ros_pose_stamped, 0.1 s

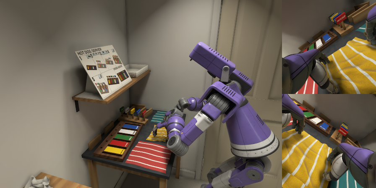R 479 -49 42, 0 0 -100, 96 27 0, 39, tips 15 19 124, 21 74 125, 4 73 125, -12 74 122. L 448 124 36, 0 0 -100, -94 -34 0, 81, tips 15 2 124, 21 -91 125, 4 -96 125, -12 -97 122. Base. Camera -155 1137 792, 58 -74 -34, -79 -61 -2
right_pose: {position: {x: 0.4786, y: -0.0491, z: 0.0423}, orientation: {x: -0.602, y: -0.798, z: 0.000, w: 0.002}}
right_gripper: {position: 0.0391}
right_thumb: {thumb_x: 0.0151, thumb_y: 0.0194, thumb_z: 0.1242}
right_index: {index_x: 0.0211, index_y: 0.0737, index_z: 0.1255}
right_middle: {middle_x: 0.0037, middle_y: 0.0733, middle_z: 0.1249}
right_ring: {ring_x: -0.0123, ring_y: 0.0743, ring_z: 0.1217}
left_pose: {position: {x: 0.4480, y: 0.1243, z: 0.0358}, orientation: {x: -0.818, y: 0.575, z: 0.001, w: 0.002}}
left_gripper: {position: 0.0808}
left_thumb: {thumb_x: 0.0154, thumb_y: 0.0022, thumb_z: 0.1243}
left_index: {index_x: 0.0214, index_y: -0.0911, index_z: 0.1253}
left_middle: {middle_x: 0.0043, middle_y: -0.0961, middle_z: 0.1248}
left_ring: {ring_x: -0.0123, ring_y: -0.0966, ring_z: 0.1220}
base: {forward: 0.0000, left: 0.0000, turn_left: 0.000}

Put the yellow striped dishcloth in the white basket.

right_pose: {position: {x: 0.4785, y: -0.0490, z: 0.0422}, orientation: {x: -0.602, y: -0.798, z: 0.000, w: 0.002}}
right_gripper: {position: 0.0392}
right_thumb: {thumb_x: 0.0150, thumb_y: 0.0197, thumb_z: 0.1242}
right_middle: {middle_x: 0.0037, middle_y: 0.0737, middle_z: 0.1249}
right_ring: {ring_x: -0.0120, ring_y: 0.0746, ring_z: 0.1217}
left_pose: {position: {x: 0.4434, y: 0.1215, z: 0.0398}, orientation: {x: -0.815, y: 0.579, z: 0.001, w: 0.002}}
left_gripper: {position: 0.0585}
left_thumb: {thumb_x: 0.0154, thumb_y: -0.0108, thumb_z: 0.1243}
left_index: {index_x: 0.0214, index_y: -0.0791, index_z: 0.1253}
left_middle: {middle_x: 0.0043, middle_y: -0.0831, middle_z: 0.1248}
left_ring: {ring_x: -0.0123, ring_y: -0.0856, ring_z: 0.1220}
